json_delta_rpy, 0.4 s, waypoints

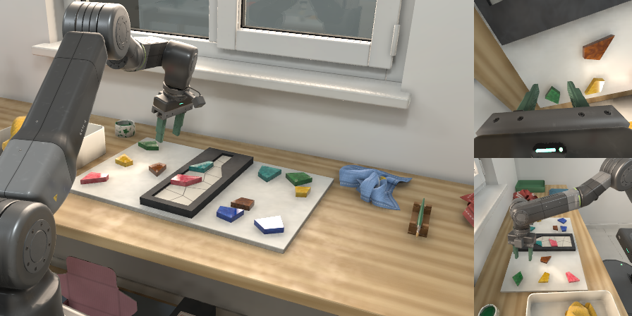R 771 218 76, 4 23 -97, -99 15 0, 56. Base. Camera -330 -565 605, 81 42 -41, 47 -88 3

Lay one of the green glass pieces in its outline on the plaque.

{"arm": {"position": {"x": 18.0, "y": 71.6, "z": -11.1}, "rotation": {"roll": 22.3, "pitch": -2.9, "yaw": -9.3}}}
